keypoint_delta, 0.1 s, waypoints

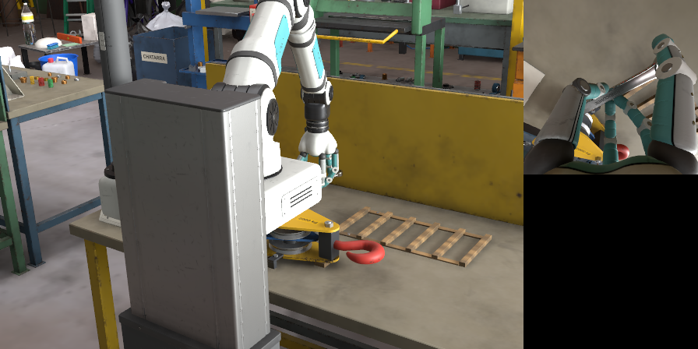R 126 718 1822, 0 100 0, 72 0 -69, 15, tips 0 -19 147, 89 -29 145, 7 11 146, -9 11 146, -89 -29 145. Base. Camera 833, -1 35 94, 100 4 0

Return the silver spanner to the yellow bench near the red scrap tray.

R505502530509500487491500511t500517490i500500500m498486493r503487493l500500500 B500500500
